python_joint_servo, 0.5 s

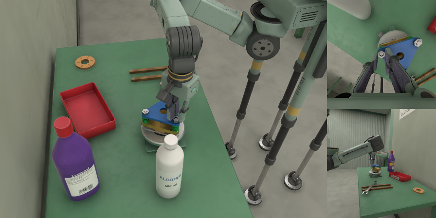R joints 31 112 -74 108 -64 97 47, 609 205 146, 0 0 -100, 56 -83 0, 18. Torso joints 511. Base. Camera 847 764 816, -22 -64 -73, -95 31 2
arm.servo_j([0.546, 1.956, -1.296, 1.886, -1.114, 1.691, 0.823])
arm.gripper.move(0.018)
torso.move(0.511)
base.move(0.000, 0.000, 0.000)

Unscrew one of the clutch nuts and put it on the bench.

arm.servo_j([0.512, 1.847, -1.224, 1.872, -1.189, 1.803, -0.012])
arm.gripper.move(0.012)
